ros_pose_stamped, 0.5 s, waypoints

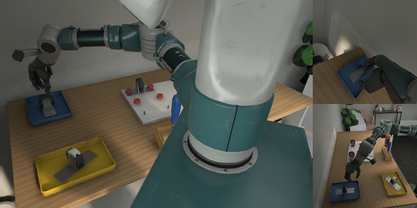R 700 -354 137, -1 0 -100, 96 -27 -1, 32, tips 15 23 124, 24 70 125, 6 70 125, -10 40 66, -21 39 59. Base. Camera 53 205 557, 29 -79 -54, -93 -36 3
pose: {position: {x: 0.6999, y: -0.3542, z: 0.1373}, orientation: {x: -0.796, y: -0.605, z: 0.004, w: 0.003}}
gripper: {position: 0.0319}
thumb: {thumb_x: 0.0152, thumb_y: 0.0234, thumb_z: 0.1239}
index: {index_x: 0.0240, index_y: 0.0703, index_z: 0.1253}
middle: {middle_x: 0.0061, middle_y: 0.0703, middle_z: 0.1249}
ring: {ring_x: -0.0101, ring_y: 0.0401, ring_z: 0.0658}
little: {little_x: -0.0211, little_y: 0.0393, little_z: 0.0594}
base: {forward: 0.0000, left: 0.0000, turn_left: 0.000}

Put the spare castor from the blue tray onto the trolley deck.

pose: {position: {x: 0.7577, y: -0.3933, z: 0.1119}, orientation: {x: -0.895, y: -0.447, z: 0.006, w: -0.003}}
gripper: {position: 0.0318}
thumb: {thumb_x: 0.0154, thumb_y: 0.0233, thumb_z: 0.1240}
index: {index_x: 0.0240, index_y: 0.0701, index_z: 0.1252}
middle: {middle_x: 0.0060, middle_y: 0.0701, middle_z: 0.1248}
ring: {ring_x: -0.0101, ring_y: 0.0399, ring_z: 0.0653}
little: {little_x: -0.0214, little_y: 0.0392, little_z: 0.0588}
